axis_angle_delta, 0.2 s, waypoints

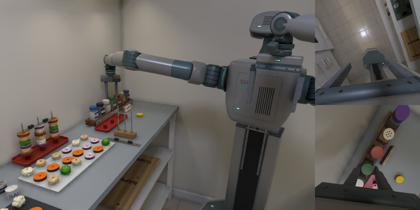R 181 -911 109, 0 0 -100, -62 78 0, 51. L 349 94 329, 0 0 -100, 0 -100 0, 128. Base. Camera 1161 207 563, -76 -56 -32, -60 80 2

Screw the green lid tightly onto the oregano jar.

right position: 0.0 0.0 0.0; rotation: 0.00 0.00 1.00 37.3
left position: 0.0 0.0 0.0; rotation: -0.81 -0.58 -0.07 0.1
base: -0.1 0.0 0.0
